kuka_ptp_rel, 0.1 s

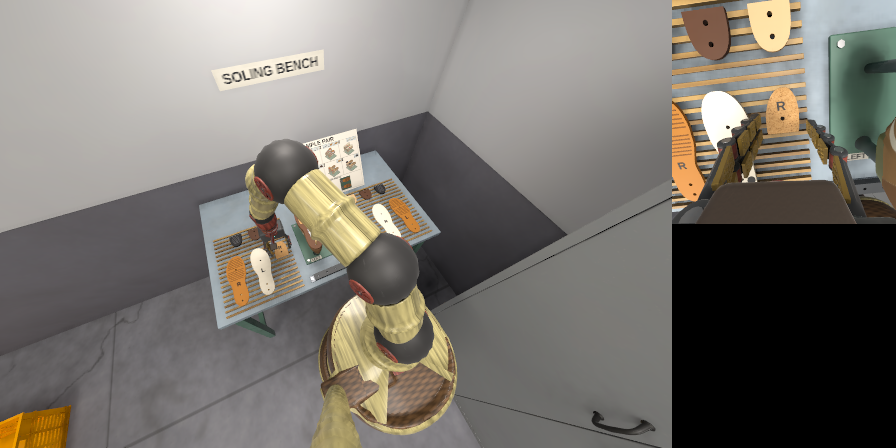R joints -22 27 36 89 -1 28 28, 543 210 48, -1 -1 -100, -8 -100 1, 69. Torso joints 287. Base. Camera 42 167 956, 48 -22 -85, -41 -91 0

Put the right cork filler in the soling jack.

PTP_REL {A1 -0.02, A2 0.39, A3 0.12, A4 -0.22, A5 0.00, A6 -0.29, A7 0.02}
